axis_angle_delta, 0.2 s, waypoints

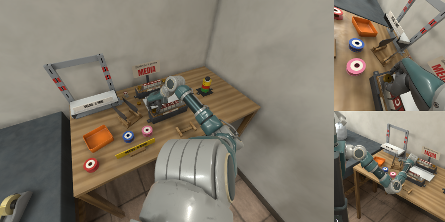R 312 -573 877, 1 2 -100, 100 1 1, 9, tips 14 33 124, 15 69 125, 7 44 64, -10 42 57, -22 42 51. Base. Head -72 47. Camera 76 -83 1445, 22 -65 -73, -95 -32 0

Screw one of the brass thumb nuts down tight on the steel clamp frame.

position: 0.1 0.2 0.1; rotation: 0.01 0.00 -1.00 9.0; gripper: 0.0; thumb: 0.1 0.5 -0.1; index: 0.1 -0.6 -0.1; middle: 0.0 0.0 0.1; ring: 0.0 0.0 0.1; little: 0.0 -0.1 0.1
base: 0.0 0.0 0.0
head: 0.1 0.0
